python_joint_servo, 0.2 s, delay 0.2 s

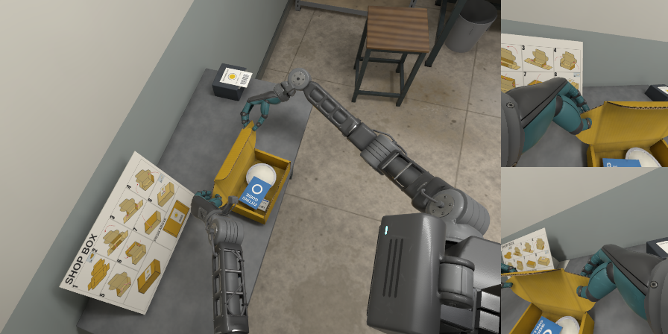R joints 35 41 8 63 85 -77 4, 633 -461 967, 9 81 -57, 99 -10 1, 15, tips 15 32 124, 21 62 125, 4 63 126, -13 63 122. L joints 88 5 -97 69 54 -39 102, 659 -183 970, 5 -64 -76, -100 -8 0, 13, tips 15 -35 123, 21 -62 124, 4 -63 125, -13 -63 121. Torso joints 297. Base. Camera 338 132 1973, 22 -40 -89, -94 -34 -8
right.servo_j([0.606, 0.719, 0.134, 1.104, 1.482, -1.342, 0.064])
right.gripper.move(0.015)
right.move_thumb(0.015, 0.032, 0.124)
right.move_index(0.021, 0.062, 0.125)
right.move_middle(0.004, 0.063, 0.126)
right.move_ring(-0.013, 0.063, 0.122)
left.servo_j([1.533, 0.090, -1.694, 1.212, 0.944, -0.688, 1.785])
left.gripper.move(0.013)
left.move_thumb(0.015, -0.035, 0.123)
left.move_index(0.021, -0.062, 0.124)
left.move_middle(0.004, -0.063, 0.125)
left.move_ring(-0.013, -0.063, 0.121)
torso.move(0.297)
base.move(0.000, 0.000, 0.000)

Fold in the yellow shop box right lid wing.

right.servo_j([0.607, 0.719, 0.133, 1.103, 1.482, -1.342, 0.063])
right.gripper.move(0.017)
right.move_thumb(0.015, 0.031, 0.124)
right.move_index(0.021, 0.063, 0.125)
right.move_middle(0.004, 0.063, 0.125)
left.servo_j([1.534, 0.090, -1.694, 1.211, 0.945, -0.687, 1.783])
left.gripper.move(0.001)
left.move_thumb(0.017, -0.049, 0.118)
left.move_index(0.021, -0.054, 0.122)
left.move_middle(0.004, -0.057, 0.123)
left.move_ring(-0.013, -0.058, 0.121)
